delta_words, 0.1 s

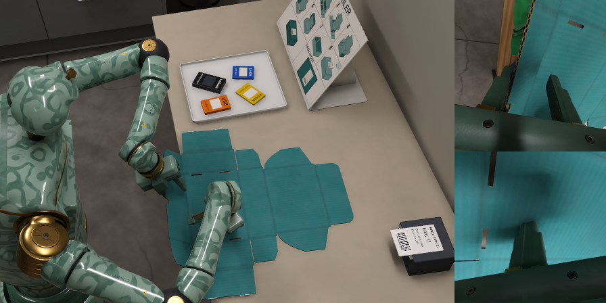R -34 1464 913, -1 96 27, -58 -23 78, 0. L -172 1433 996, 36 93 8, 91 -37 18, 44. Base. Camera 1483, -1 79 62, 100 2 0

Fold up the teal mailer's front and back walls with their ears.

R left 2 down 5 tipaway 0 L right 13 up 9 away 2 tipnear 2 tipleft 9 close 12 B500500500
